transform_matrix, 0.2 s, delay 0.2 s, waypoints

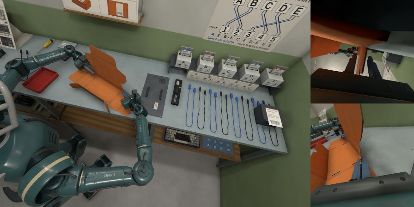R 549 -80 34, 32 90 -30, 94 -34 -2, 2. L 554 185 39, 4 -95 -31, 100 5 0, 30. Base. Camera 210 -493 779, 46 25 -86, 59 -81 8
right matrix: 0.119 0.939 0.323 0.549 0.276 -0.344 0.898 -0.080 0.954 -0.018 -0.300 0.034; gripper: 0.002
left matrix: -0.012 0.999 0.044 0.554 0.306 0.046 -0.951 0.185 -0.952 0.002 -0.306 0.039; gripper: 0.030
base: 0.000 0.000 0.000

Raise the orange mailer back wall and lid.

right matrix: 0.120 0.938 0.326 0.549 0.295 -0.348 0.890 -0.079 0.948 -0.011 -0.318 0.033; gripper: 0.000
left matrix: -0.007 0.999 0.038 0.555 0.308 0.038 -0.951 0.170 -0.951 0.005 -0.308 0.035
base: 0.000 0.000 0.001
